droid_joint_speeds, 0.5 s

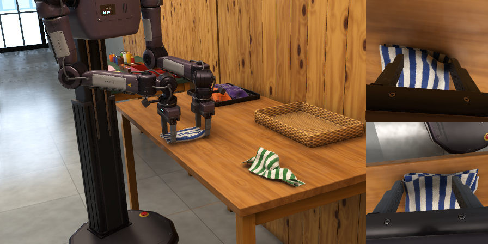R joints 1 -5 -36 82 -24 -89 -12, 345 48 28, -8 2 -100, -95 32 8, 76. L joints -3 0 -1 90 -36 -94 -71, 394 183 29, -12 4 -99, 94 -32 -12, 71. Torso joints 879. Base. Camera 1588 -969 588, -72 63 -30, 67 74 -6

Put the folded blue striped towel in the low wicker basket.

[0.08, 0.10, -0.15, -0.01, 0.06, 0.09, 0.08, 0.47, -0.04, 0.09, -0.07, 0.03, 0.02, 0.24, 0.05, 0.46, 0.000, 0.000, 0.000, 0.000]
